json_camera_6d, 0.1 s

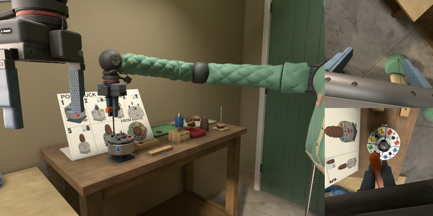R -199 22 883, 1 99 16, 88 6 -46, 15. L -168 5 331, 1 99 16, 30 -15 94, 110. Base. Camera 350, -1 -99 -16
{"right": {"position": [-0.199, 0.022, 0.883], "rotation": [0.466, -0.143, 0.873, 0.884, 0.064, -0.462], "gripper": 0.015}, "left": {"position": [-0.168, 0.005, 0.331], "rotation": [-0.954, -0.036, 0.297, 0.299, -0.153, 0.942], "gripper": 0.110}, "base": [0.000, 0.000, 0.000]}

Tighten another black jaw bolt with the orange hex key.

{"right": {"position": [-0.205, 0.022, 0.890], "rotation": [0.014, -0.157, 0.987, 1.000, -0.009, -0.016], "gripper": 0.000}, "left": {"position": [-0.168, 0.005, 0.331], "rotation": [-0.954, -0.036, 0.297, 0.299, -0.154, 0.942], "gripper": 0.110}, "base": [0.000, 0.000, 0.000]}
